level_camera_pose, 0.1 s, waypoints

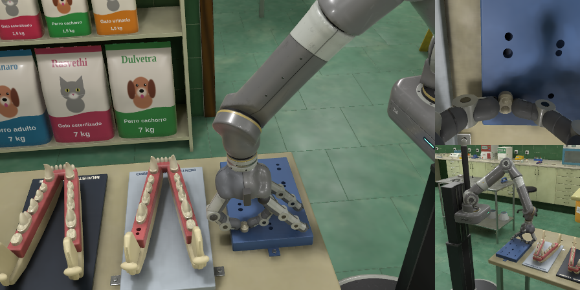R 45 775 768, 5 100 1, 99 -5 9, 13, tips 0 -21 158, 30 123 158, 0 15 160, -30 120 161. Base. Camera 1754, -1 59 81, 100 2 0
R511694442505600501599495509013t500500500i500500500m500500500r500500500 B500500500

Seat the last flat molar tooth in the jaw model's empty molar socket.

R511693442505600501599495509000t500504498i500495505m500498498r500499501
